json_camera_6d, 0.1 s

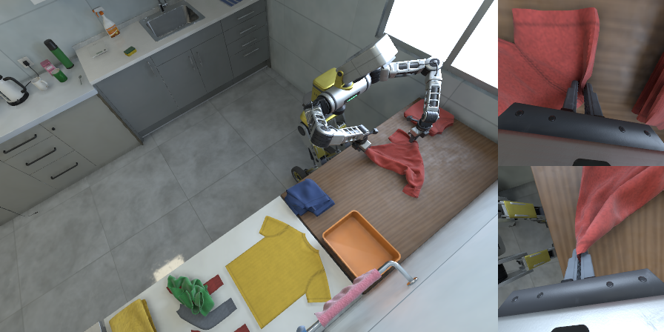R 650 -101 1420, 35 34 87, 55 68 -49, 3. L 1011 -161 1487, 13 50 85, 90 -43 11, 13. Base. Camera 1345, -14 -50 -86
{"right": {"position": [0.650, -0.101, 1.420], "rotation": [0.760, -0.648, -0.048, 0.548, 0.679, -0.488], "gripper": 0.003}, "left": {"position": [1.011, -0.161, 1.487], "rotation": [-0.425, -0.749, 0.509, 0.895, -0.430, 0.115], "gripper": 0.013}, "base": [0.000, 0.000, 0.000]}

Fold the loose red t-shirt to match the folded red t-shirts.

{"right": {"position": [0.650, -0.101, 1.421], "rotation": [0.760, -0.648, -0.048, 0.548, 0.680, -0.487], "gripper": 0.005}, "left": {"position": [1.010, -0.160, 1.490], "rotation": [-0.434, -0.750, 0.499, 0.891, -0.439, 0.114], "gripper": 0.009}, "base": [0.000, 0.000, 0.000]}
